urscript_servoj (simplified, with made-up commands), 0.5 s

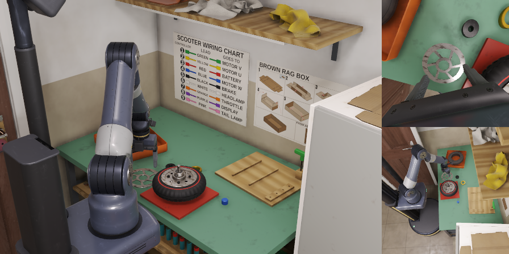R joints -41 49 90 -1 40 5, 405 294 70, 1 -1 -100, 60 -80 1, 86. Torso joints 552. Base. Camera -595 -1011 1060, 62 64 -45, 72 -70 -1
servoj([-0.7103, 0.8549, 1.5791, -0.0180, 0.7002, 0.0863])
rq_move(55)
set_torso([0.552])
set_base([0.000, 0.000, 0.0000])

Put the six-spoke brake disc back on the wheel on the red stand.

servoj([-0.7171, 0.8951, 1.5769, -0.0047, 0.6605, 0.0812])
set_base([0.000, 0.000, -0.0001])
